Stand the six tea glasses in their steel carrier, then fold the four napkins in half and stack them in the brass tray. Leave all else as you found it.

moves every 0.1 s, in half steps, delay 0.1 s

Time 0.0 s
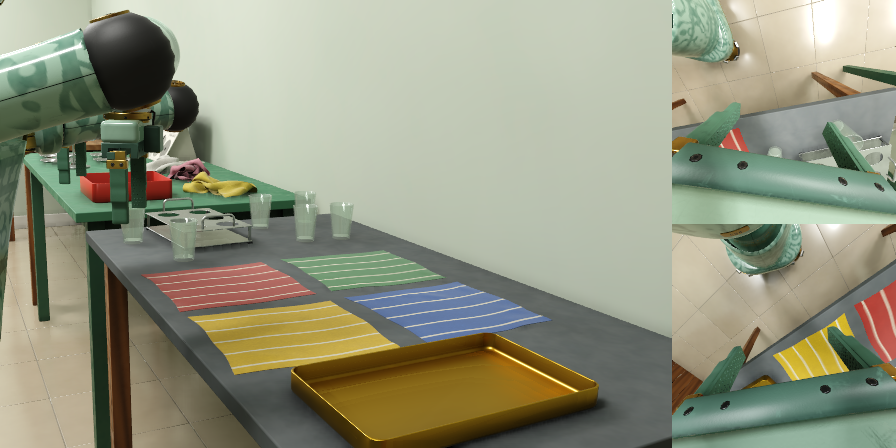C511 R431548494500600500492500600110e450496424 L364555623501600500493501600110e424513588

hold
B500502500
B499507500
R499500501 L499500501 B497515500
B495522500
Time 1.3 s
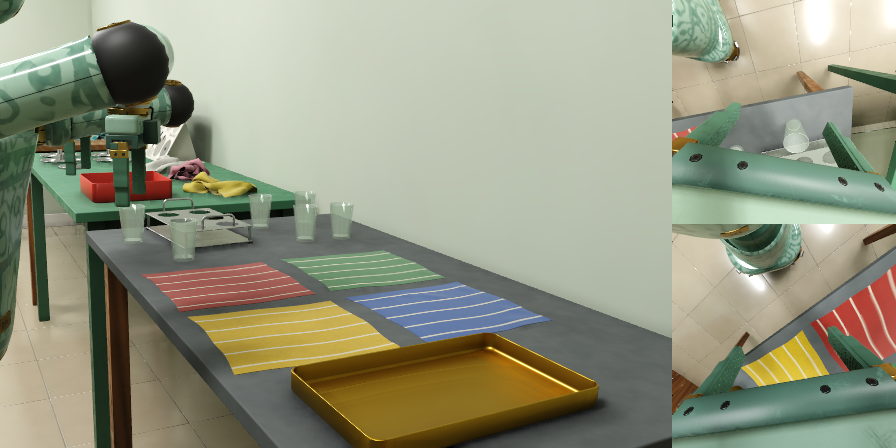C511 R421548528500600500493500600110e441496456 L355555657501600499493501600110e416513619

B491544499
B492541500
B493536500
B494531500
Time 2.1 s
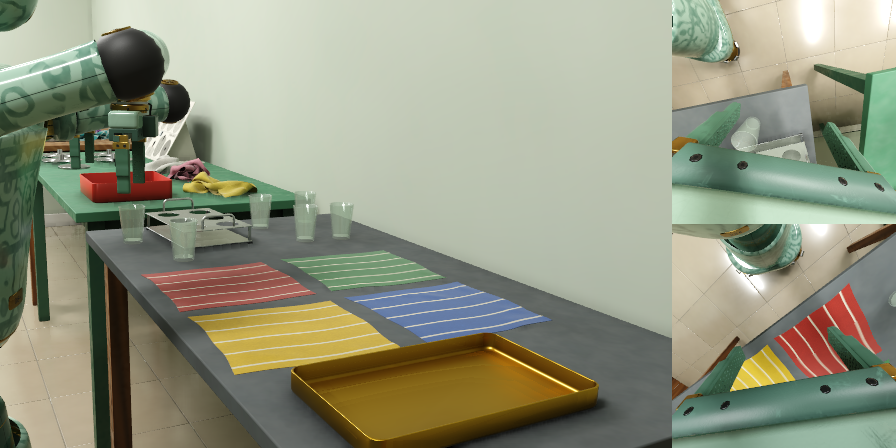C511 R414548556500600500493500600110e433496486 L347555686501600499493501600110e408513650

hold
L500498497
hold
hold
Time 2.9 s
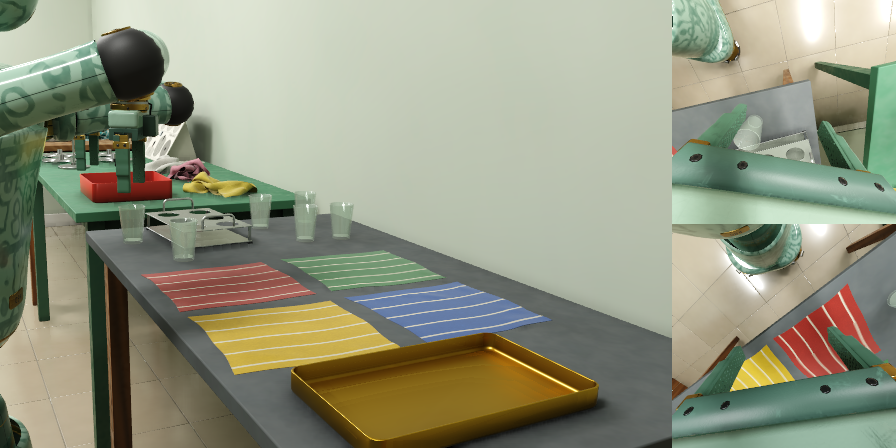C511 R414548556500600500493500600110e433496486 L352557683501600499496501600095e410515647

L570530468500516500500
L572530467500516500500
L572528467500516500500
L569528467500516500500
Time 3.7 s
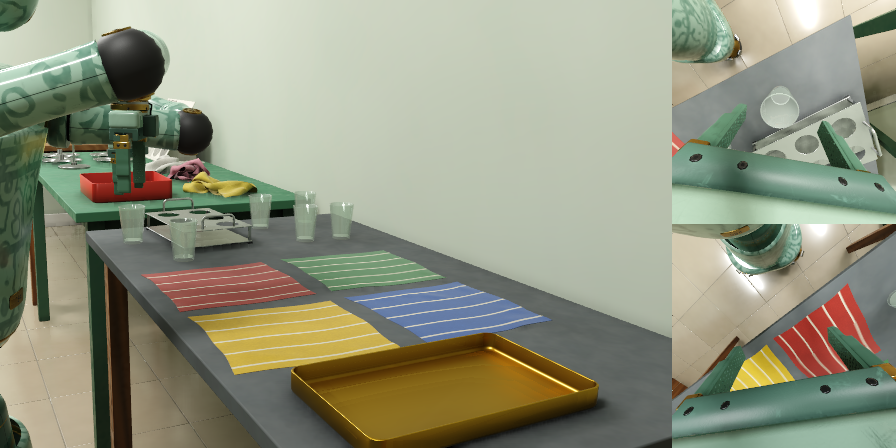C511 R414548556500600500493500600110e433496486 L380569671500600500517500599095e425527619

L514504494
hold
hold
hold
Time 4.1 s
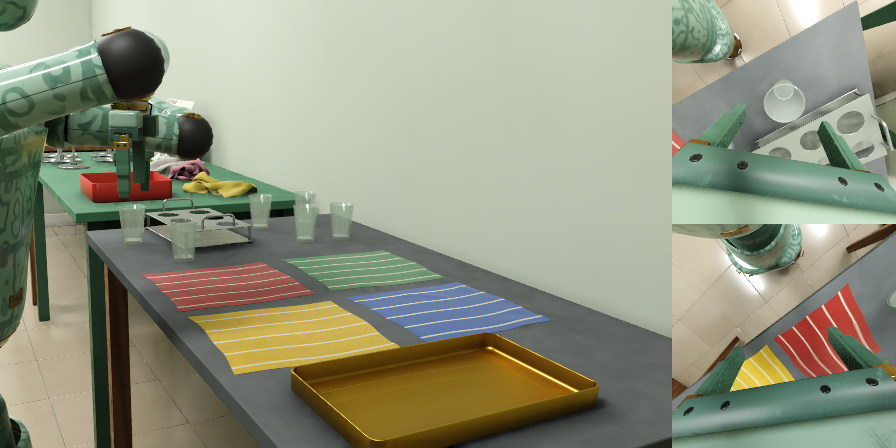C511 R414548556500600500493500600110e433496486 L382570670500600500519500598095e426529614

L499500499
L499502499
L499510499
L499520501
L499534501
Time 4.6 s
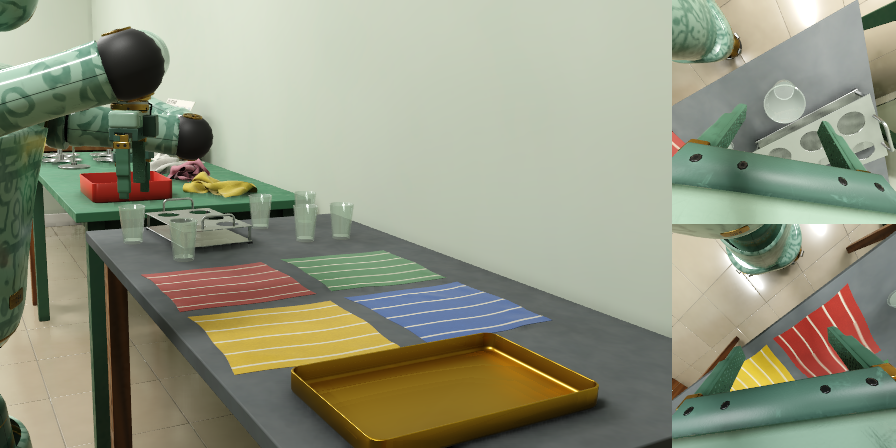C511 R414548556500600500493500600110e433496486 L382571669500600500519500598095e426530614

L497544500
L497548500
L499546499
L500542500
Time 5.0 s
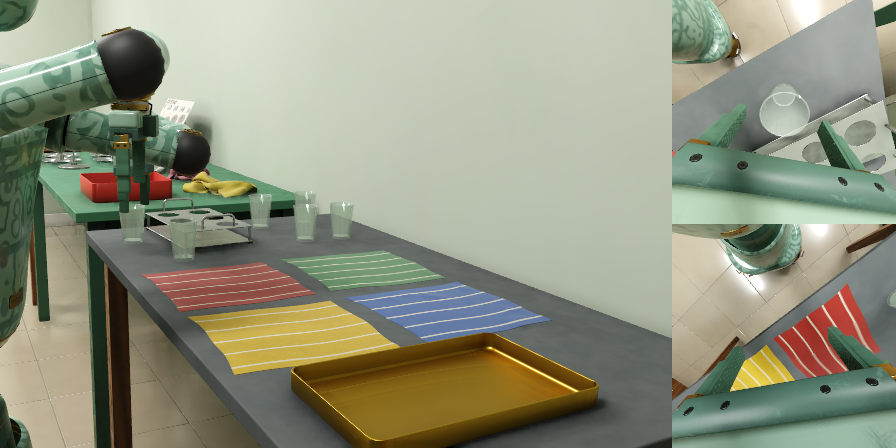C511 R414548556500600500493500600110e433496486 L382580670500600500519500598095e425539614

L499534501
L497526500
L499518499
L499510499
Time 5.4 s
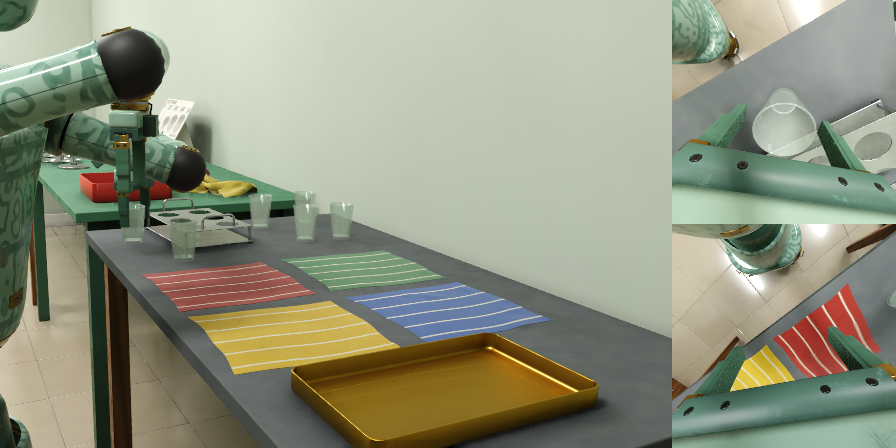C511 R414548556500600500493500600110e433496486 L382588670500600500519500598095e423546612

hold
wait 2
L500498500
hold
L500496500
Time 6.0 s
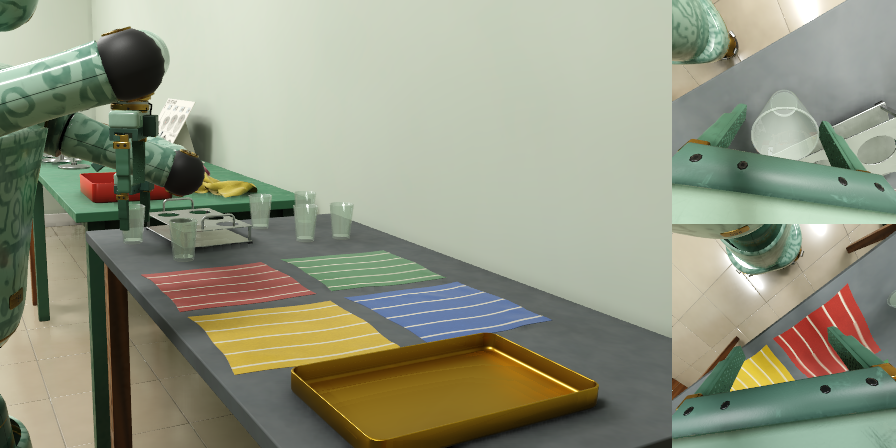C511 R414548556500600500493500600110e433496486 L382589669500600500519500598095e422548612

hold
hold
hold
L500500500500502500497
hold
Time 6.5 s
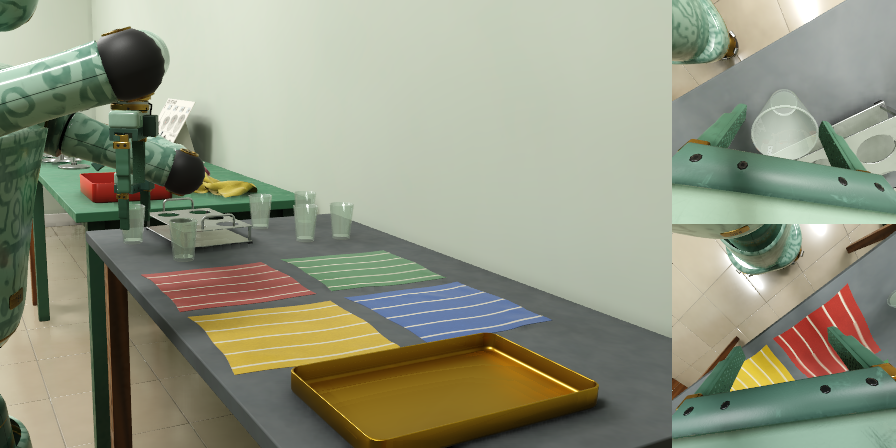C511 R414548556500600500493500600110e433496486 L382589670500600500519500598095e422547612

L499500499500500500497
L497498500500500500497
L499498501500500500497
L500500500500500500497
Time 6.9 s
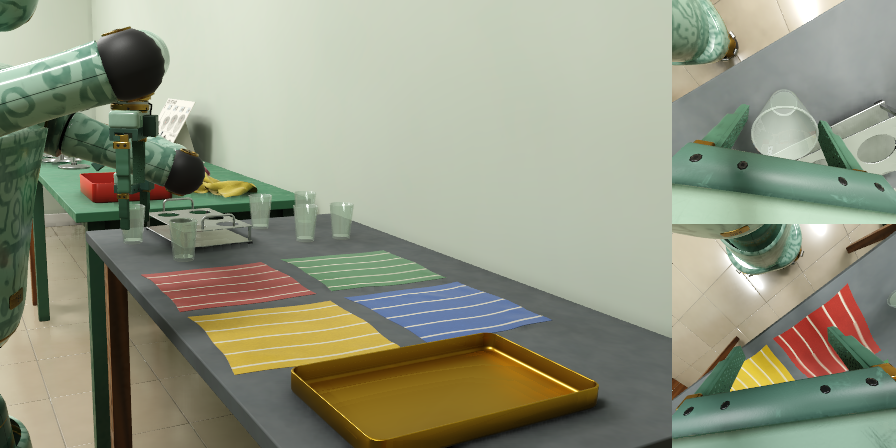C511 R414548556500600500493500600110e433496486 L382589670500600500519500598088e422547612

L499500499500500500497
L499498499500500500497
L500498500500500500497
L500500500500500500497
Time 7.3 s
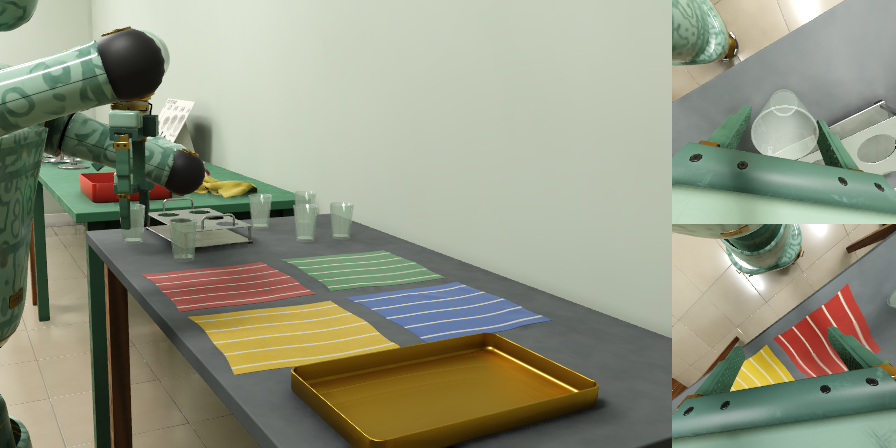C511 R414548556500600500493500600110e433496486 L382589670500600500519500598082e422547612

L499500499500500500497
L499498499500500500497
L500498500500500500497
L500500500500500500497
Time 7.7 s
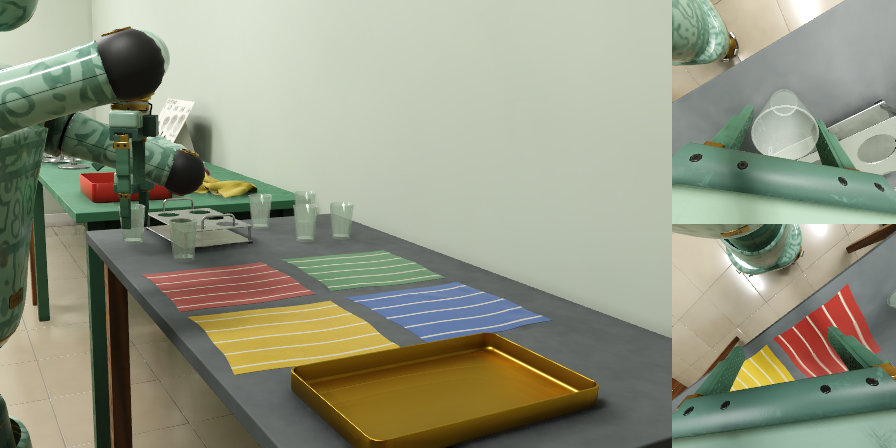C511 R414548556500600500493500600110e433496486 L382589669500600500519500598076e422547612

L499500501500500500497
L497498500500500500497
L499498499500500500497
L499500499500500500497
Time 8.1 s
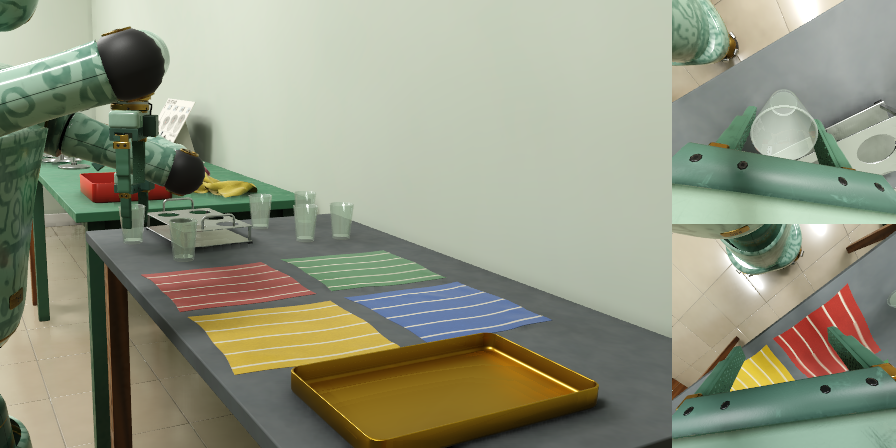C511 R414548556500600500493500600110e433496486 L382589670500600500519500598070e422547612

L500500500500500500497
L500500500500500500497
L500498500500500500497
L499498499500500500497
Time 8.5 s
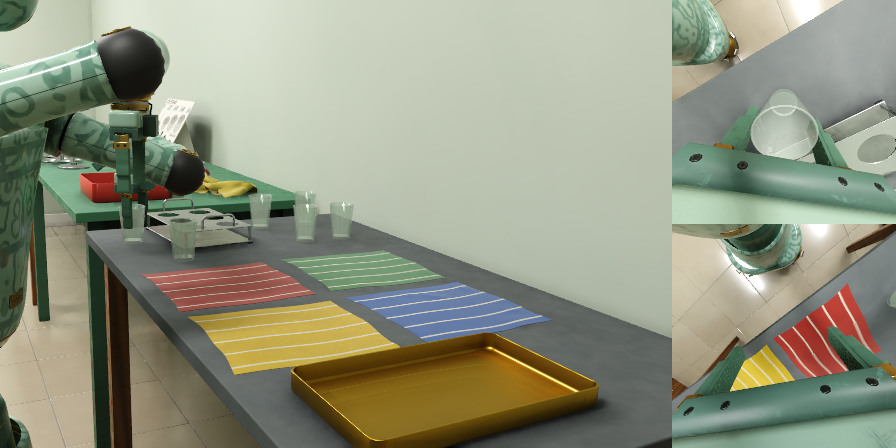C511 R414548556500600500493500600110e433496486 L382589670500600500519500598064e422548612

L497498500500500497497
L499500501500500497497
L500500500500500500497
L500500500500500500497
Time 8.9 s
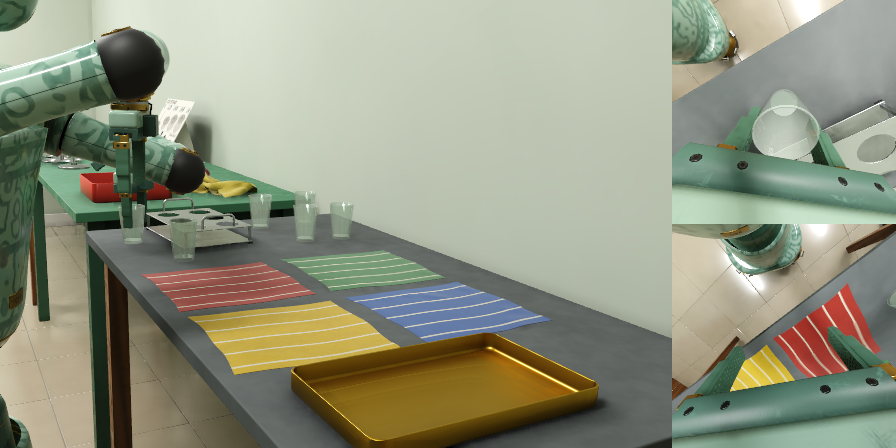C511 R414548556500600500493500600110e433496486 L382589670501600500519500598061e423547612

L500500500500500500497
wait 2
L500500500500500500497
L500498500
L497484500
L497464500
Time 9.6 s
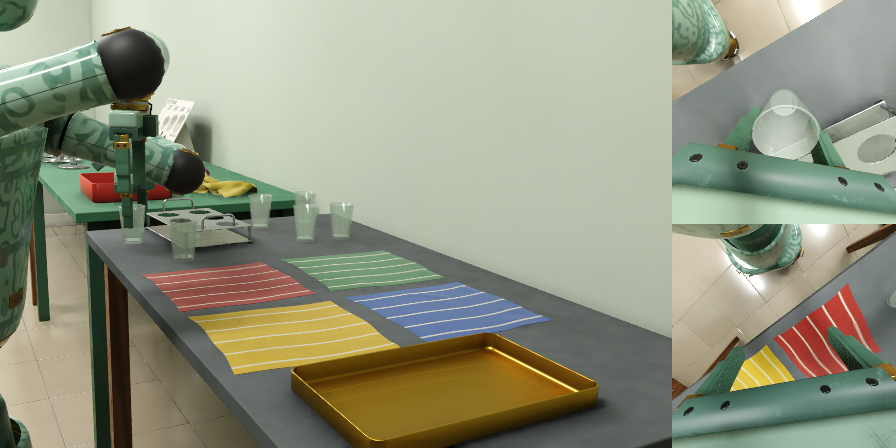C511 R414548556500600500493500600110e433496486 L382589670500600500519500598061e423547612

L499442499
L500426500
L504422501
L513428507
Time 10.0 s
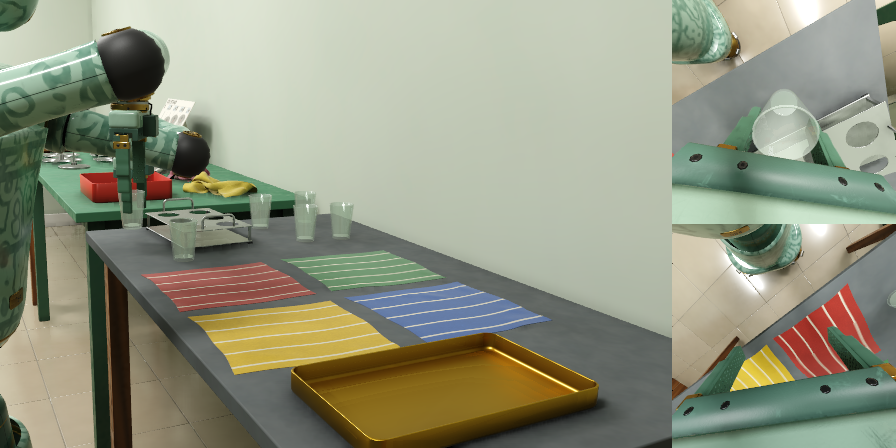C511 R414548556500600500493500600110e433496486 L382578670500600500519500598061e425536614

L533448521
L551470536
L563488542
L564496543
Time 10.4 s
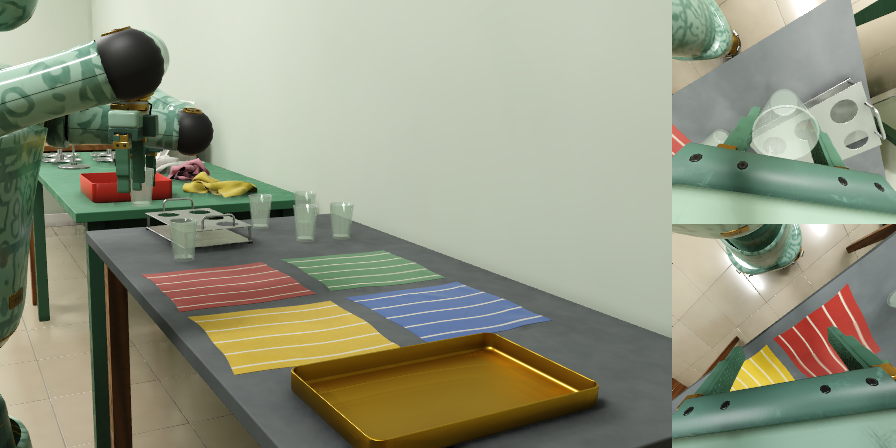C511 R414548556500600500493500600110e433496486 L389566674500600500519500598061e426527615

L565500542
L564504541
L551516534
L534528522
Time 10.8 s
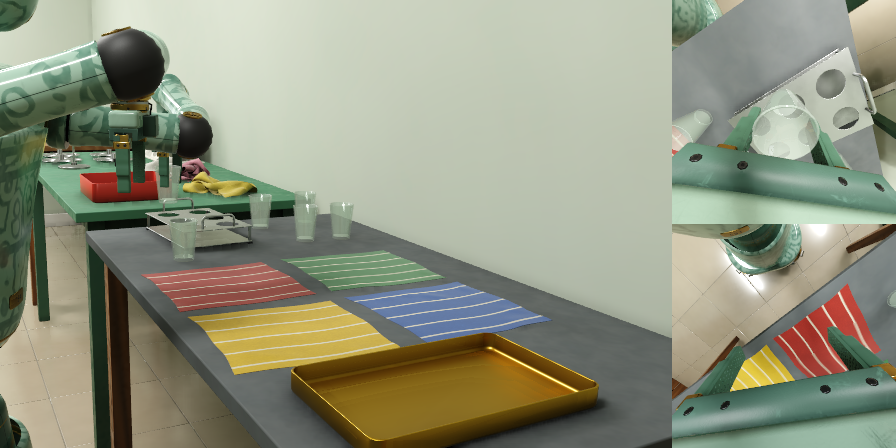C511 R414548556500600500493500600110e433496486 L403566683500600499519501598061e425530618

L517532511
L504528504
hold
L499504499
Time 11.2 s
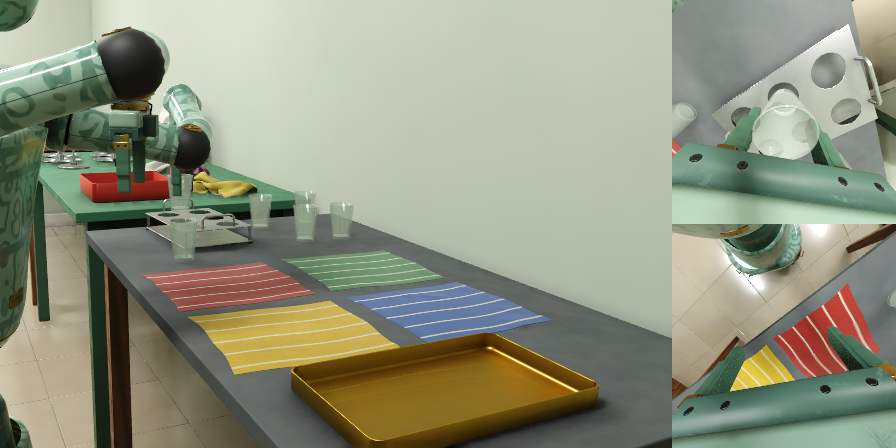C511 R414548556500600500493500600110e433496486 L407573687500600499519501598061e424536619

hold
hold
hold
L499502499
L499508499
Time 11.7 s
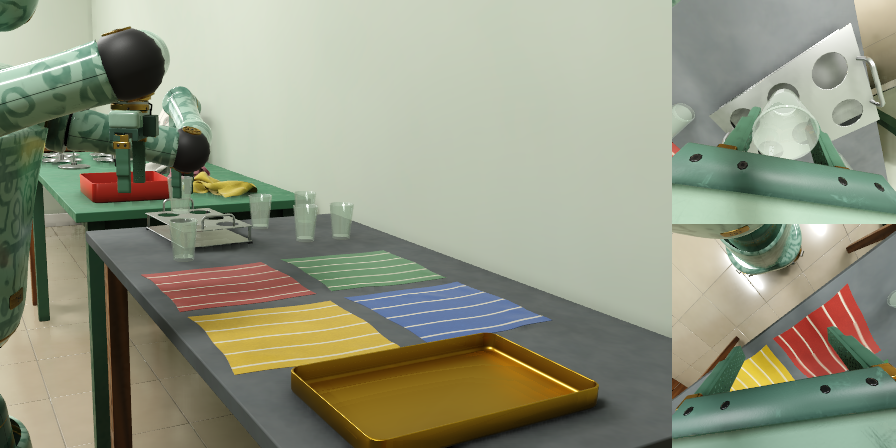C511 R414548556500600500493500600110e433496486 L407573686500600500519500598061e424537619

L499510499
L499510499
L499510499
L499510499
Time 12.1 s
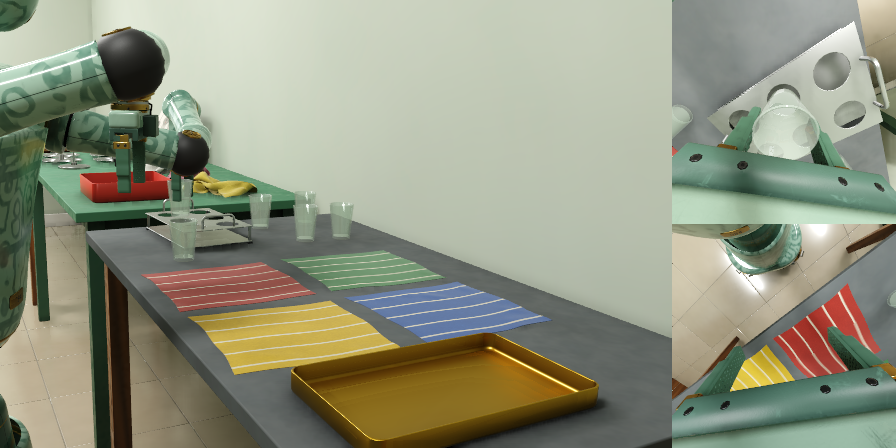C511 R414548556500600500493500600110e433496486 L407575686500600500519500598061e423539619

L500510500
L500508500
L499508499
L499510499
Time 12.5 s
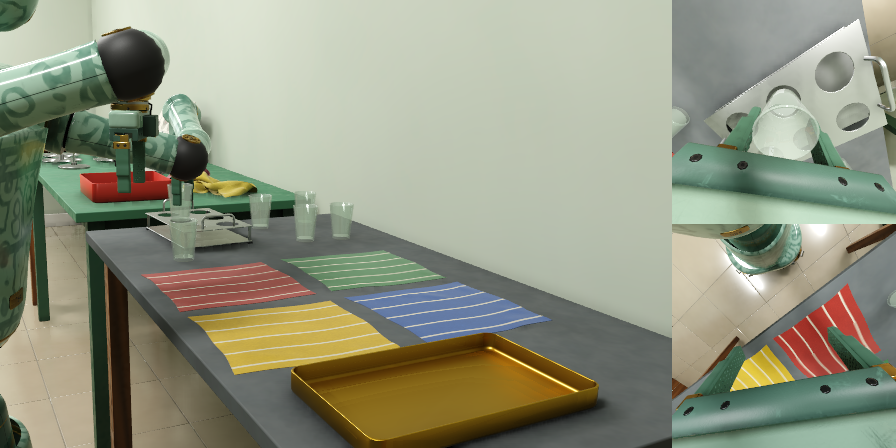C511 R414548556500600500493500600110e433496486 L407578686500600500519500598061e423541619

L499510499
L500510500
L500510500
L497510500
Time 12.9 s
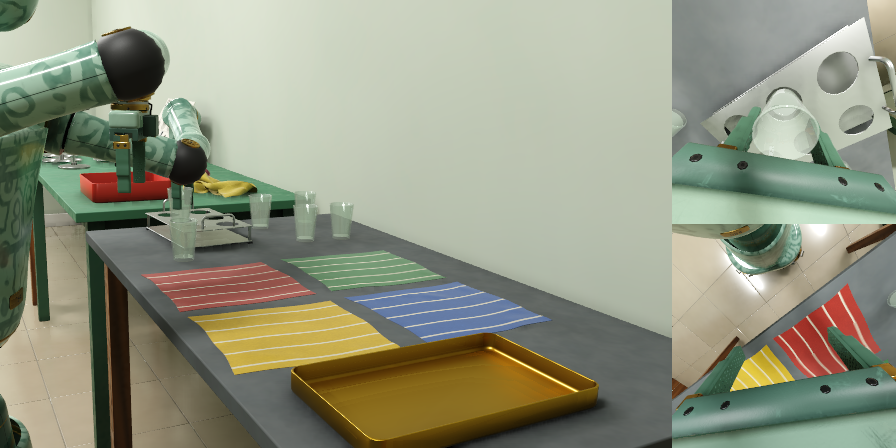C511 R414548556500600500493500600110e433496486 L407580686500600500519500598061e422543618

L499510499
L500510500
L500508500
L497508500
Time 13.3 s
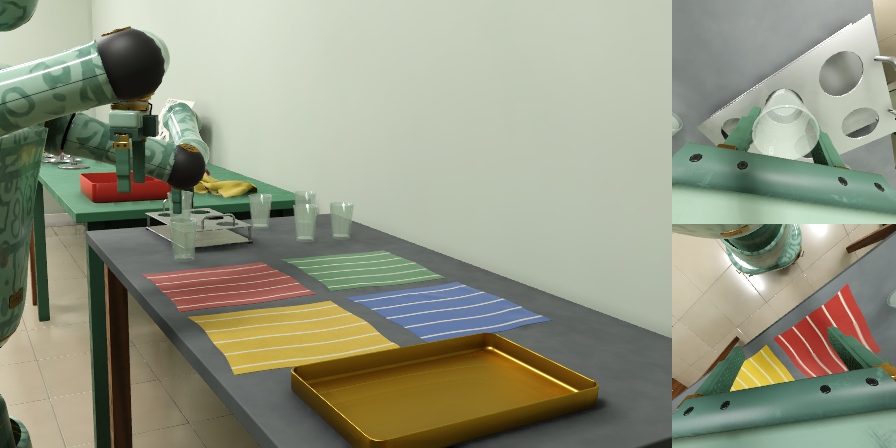C511 R414548556500600500493500600110e433496486 L407583686500600500519500598061e421546618

L499510499
L500510500
L500510500
L497510500
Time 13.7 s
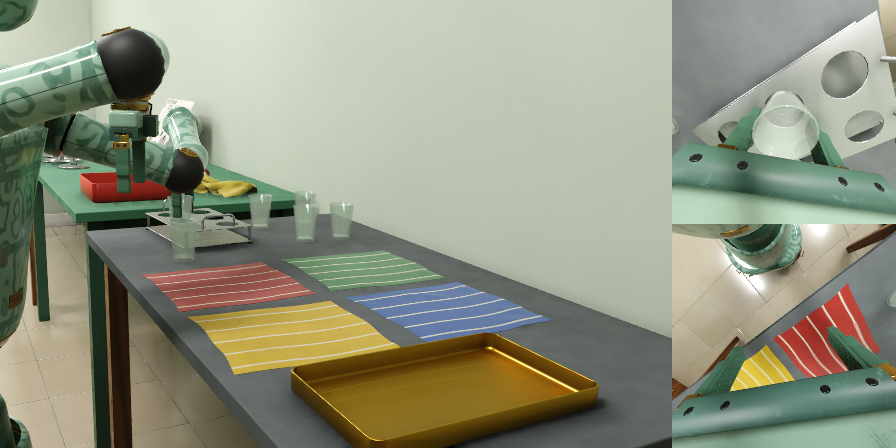C511 R414548556500600500493500600110e433496486 L407586686500600500519500598061e420548618

L499510499
L500508500
L499498499
L500498500
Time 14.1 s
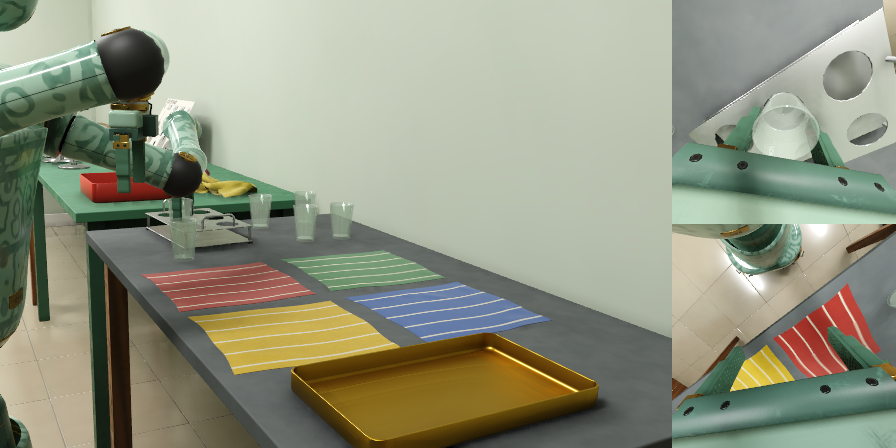C511 R414548556500600500493500600110e433496486 L407587686500600500519500598061e420550618

hold
hold
hold
hold
L499498499500500500527
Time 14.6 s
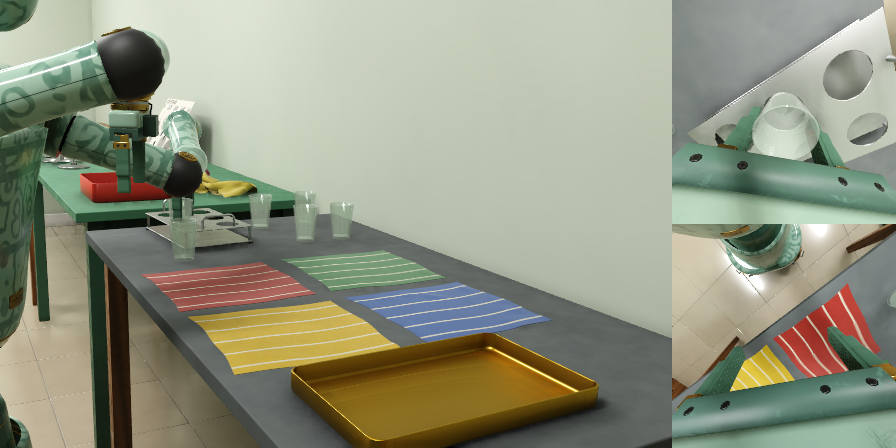C511 R414548556500600500493500600110e433496486 L407587686500600500519500598061e420549618

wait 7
L497500500
hold
hold
hold
Le511476494
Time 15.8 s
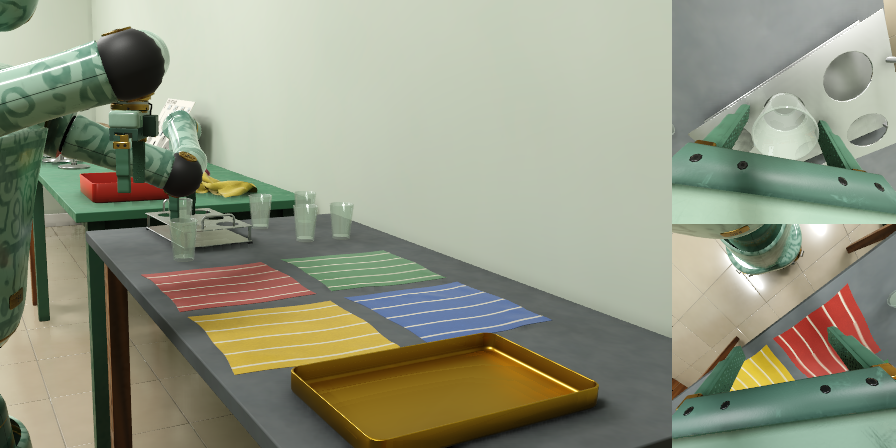C511 R414548556500600500493500600110e433496486 L407587686500600500519500598088e420549618

Le523442491
L497498500e527420493
Le523410497
Le517406500
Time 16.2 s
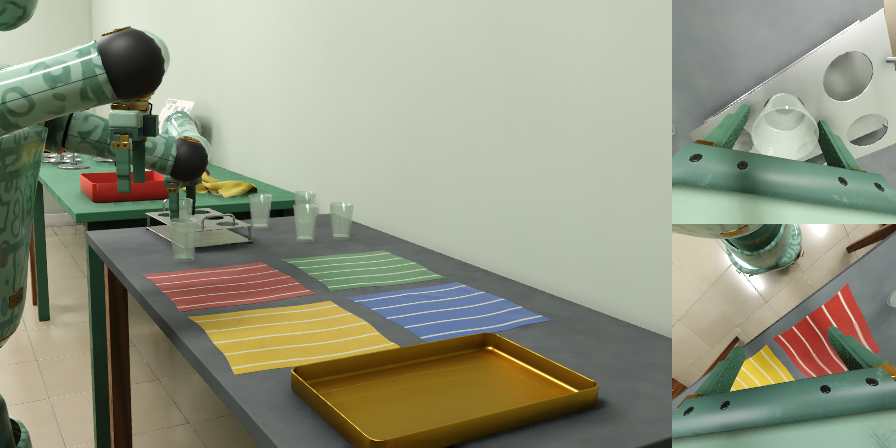C511 R414548556500600500493500600110e433496486 L407587686500600499519500598088e425534617

Le510404504
L497500500e501404510
Le492404517
Le483406523
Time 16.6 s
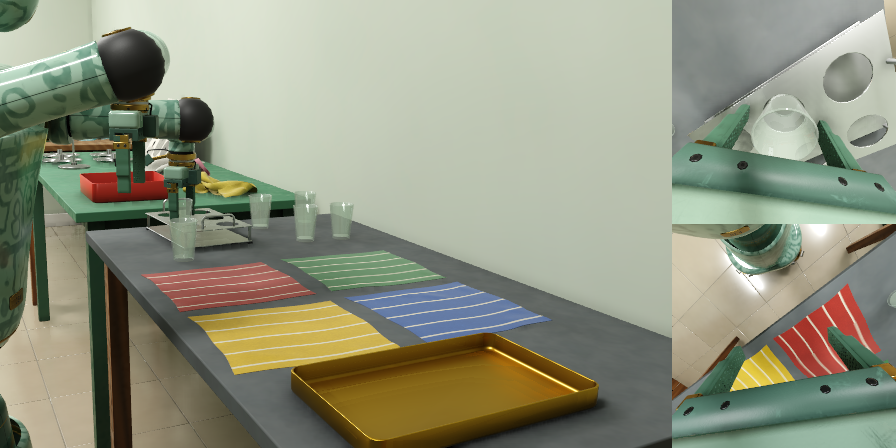C511 R414548556500600500493500600110e433496486 L407587686500600499519500598088e426519618

L497498500e476410527
L497500500e468412533
L499500499500498500500e462418536
L500484500e469438520
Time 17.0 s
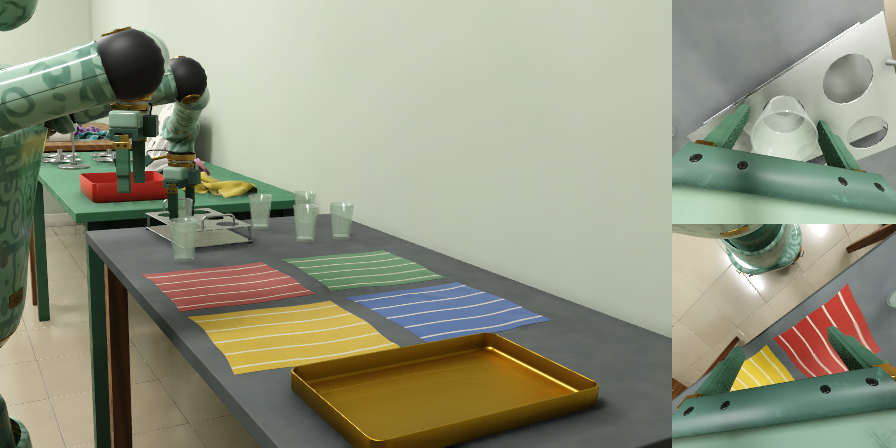C511 R414548556500600500493500600110e433496486 L407587686500600500520500598088e421499624

L500464500e482458502
L499438499501500501500e489460483
L500418494e490456470
L505422475e493454453
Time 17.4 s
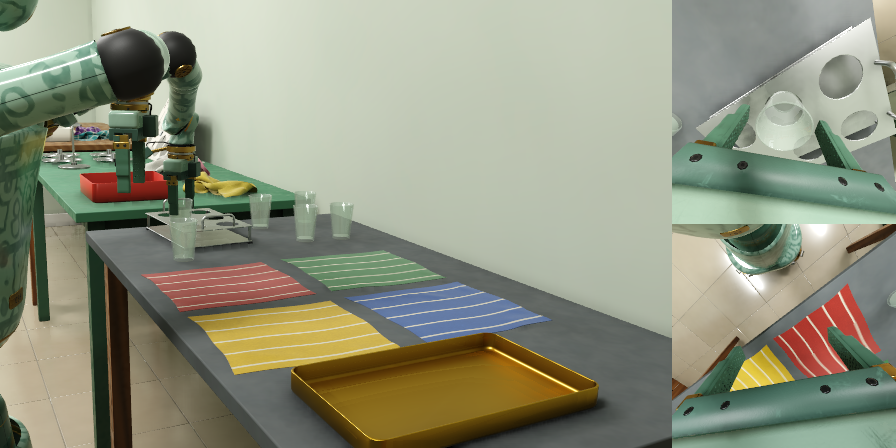C511 R414548556500600500493500600110e433496486 L407580686500600500519500598088e416488625

L511444443
L518468422
L523486411
L523498405e508494412
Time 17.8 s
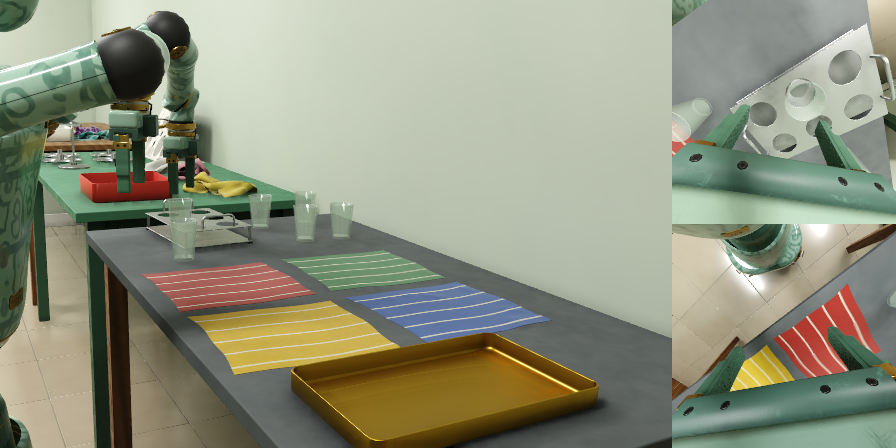C511 R414548556500600500493500600110e433496486 L410568676500600501519499598088e416480612

L523502405e497486415
L523502405e491486412
L525500404e489496408
L525500404e488506407
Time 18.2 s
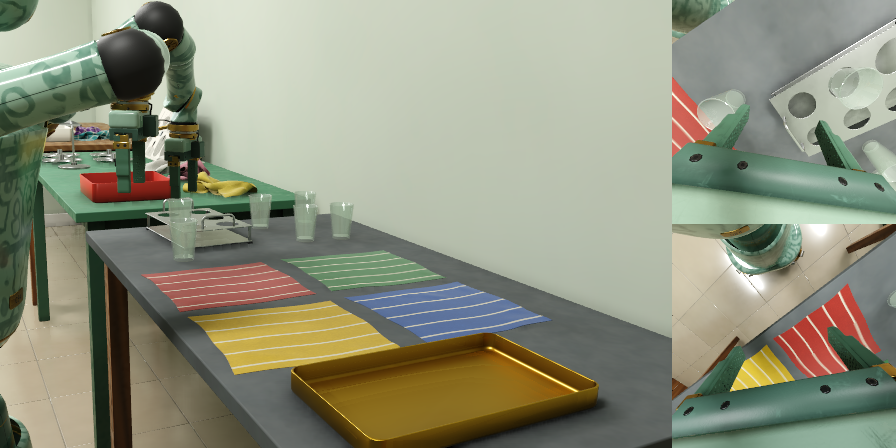C511 R414548556500600500493500600110e433496486 L415567656500600501519499598088e416477593

L525502404e475494417
L521508416e464472448
L515516433499500499500e464464479
L510526459e480472506
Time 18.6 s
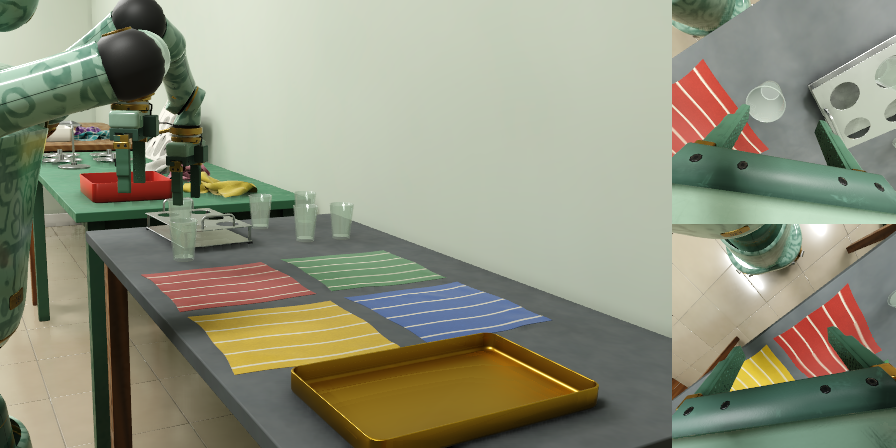C511 R414548556500600500493500600110e433496486 L420569635499600501519499598088e409473575

L506530483e499490518
L500522497
L497510500
L499502499
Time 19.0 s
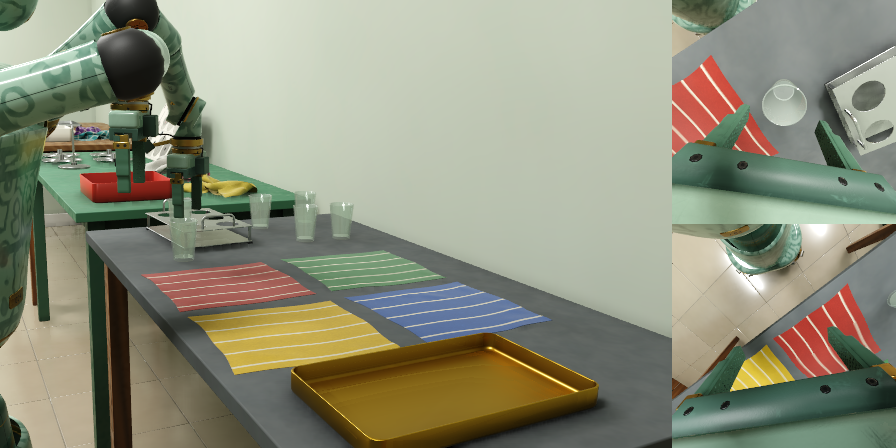C511 R414548556500600500493500600110e433496486 L421574631500600501519499598088e409472577

hold
hold
L499506501
L497518500
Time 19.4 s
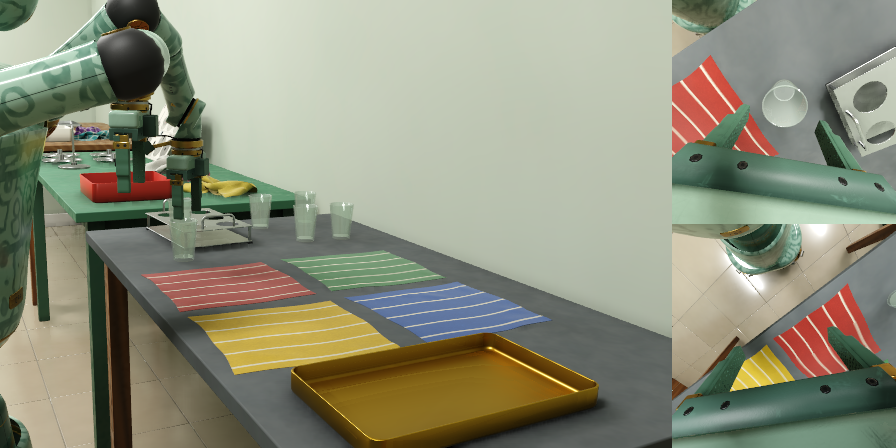C511 R414548556500600500493500600110e433496486 L421574631500600501519499598088e409472577

L496534499
L494548500
L496548501
L494542500
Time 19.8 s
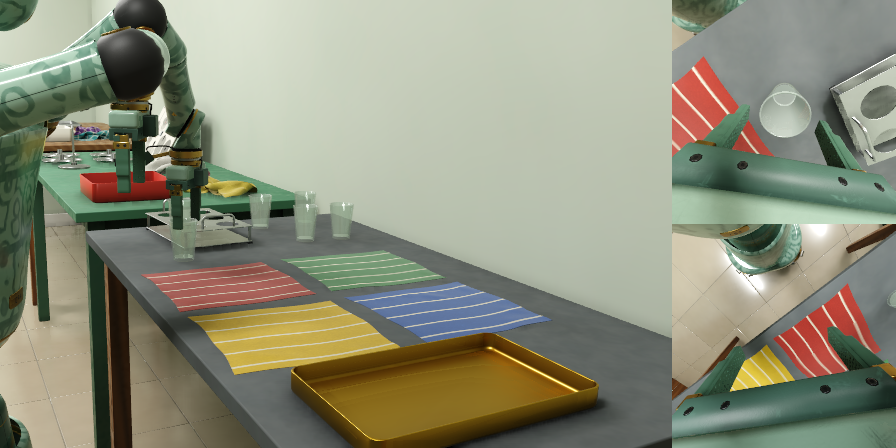C511 R414548556500600500493500600110e433496486 L420581631500600501519500598088e413476579

L496532499e513514518
L497522500
L497512500
hold
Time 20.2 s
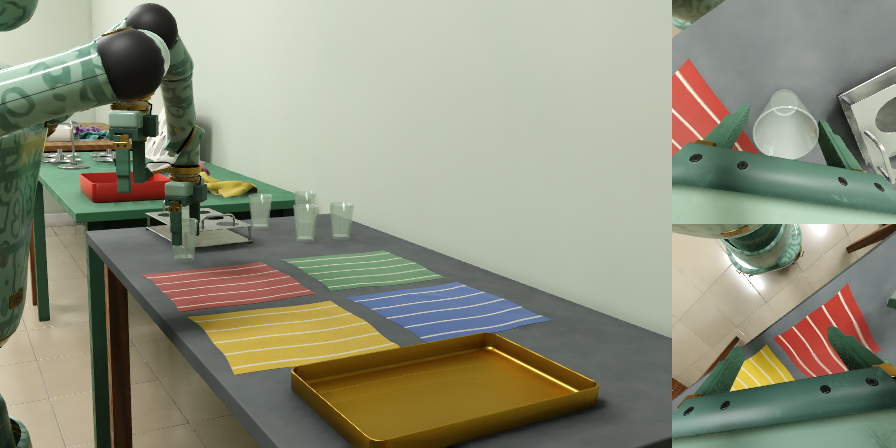C511 R414548556500600500493500600110e433496486 L420588631500600500519500598088e416480583

hold
L500498500
hold
hold
L500500500500500500497
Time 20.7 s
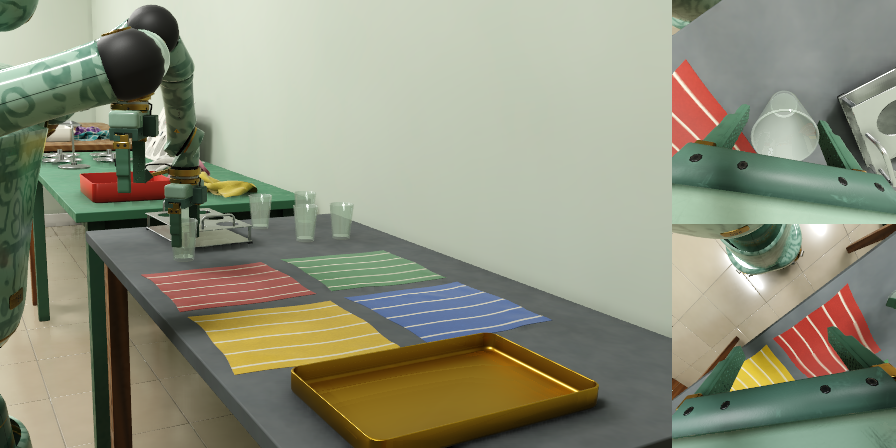C511 R414548556500600500493500600110e433496486 L420589631500600500519500598088e416480583

hold
L499498499500500500497
hold
L499498499500500500497
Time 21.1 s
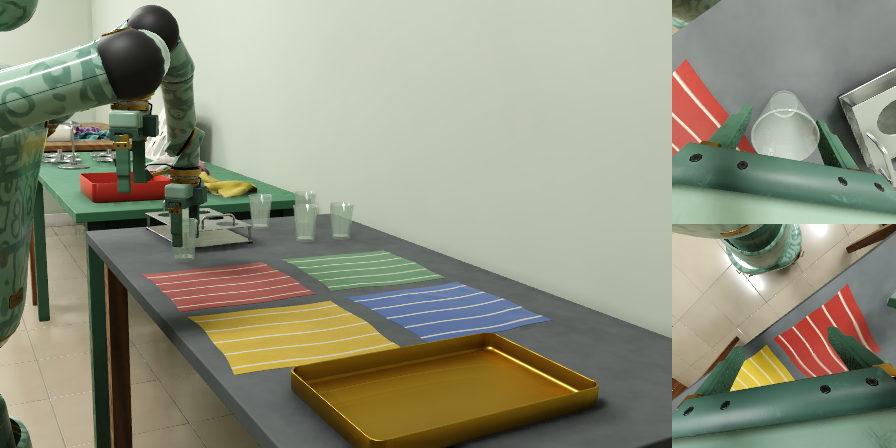C511 R414548556500600500493500600110e433496486 L420589631500600500519500598082e416480583

hold
L500500500500500500497
hold
L499500501500500500497
